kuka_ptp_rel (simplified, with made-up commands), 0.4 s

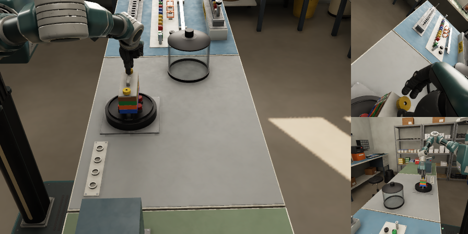R joints 121 33 -130 120 -49 27 139, 394 24 163, 0 0 -100, -7 100 0, 24, tips 16 27 124, 24 64 125, 6 67 125, -10 43 56, -22 42 51. Torso joints 736. Base. Camera 537 -1034 832, 1 76 -65, 100 -2 0

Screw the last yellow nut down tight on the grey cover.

PTP_REL {A1 -13.40, A2 -7.05, A3 15.61, A4 -17.10, A5 8.04, A6 37.11, A7 -43.46}
GRIP(30.3)
SET_thumb({thumb_x -1.0, thumb_y -1.0, thumb_z 0.1})
SET_index({index_x 0.0, index_y 1.2, index_z 0.0})
SET_middle({middle_x 0.0, middle_y -0.9, middle_z 1.1})
SET_ring({ring_x 0.1, ring_y -1.1, ring_z 6.3})
SET_little({little_x -0.4, little_y -1.6, little_z 5.0})
